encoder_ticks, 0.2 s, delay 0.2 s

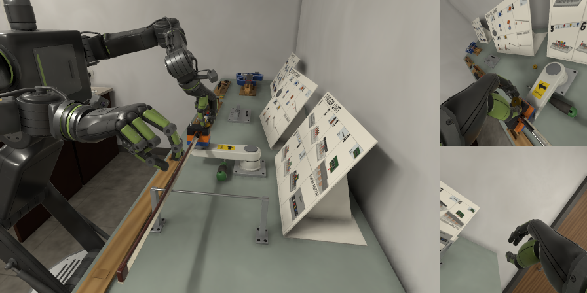R joints 103 83 -111 126 -2 -49 95, 540 -364 270, 72 -8 -69, 68 -9 72, 20, tips 15 29 124, 23 64 125, 7 65 125, -10 40 66, -22 39 59. L joints 103 14 -108 90 78 -103 136, 517 99 169, 0 0 -100, -44 -90 0, 19, tips 15 -29 125, 24 -63 126, 7 -65 127, -10 -40 66, -21 -39 60. Torso joints 458. Base. Camera 673 -737 470, -12 90 -42, 99 14 1
3220,2995,781,3478,2026,1493,3128,20,15,29,124,23,64,125,7,65,125,-10,40,66,-22,39,59,3224,2211,821,3067,2933,881,3598,19,15,-29,125,24,-63,126,7,-65,127,-10,-40,66,-21,-39,60,458,0,0,2048

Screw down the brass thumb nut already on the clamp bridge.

3219,2996,781,3479,2025,1493,3129,20,15,29,124,23,63,125,7,65,125,-10,40,66,-22,39,59,3225,2217,820,3080,2925,890,3578,2,16,-46,119,23,-55,123,6,-55,122,-10,-40,62,-20,-39,56,458,0,0,2048
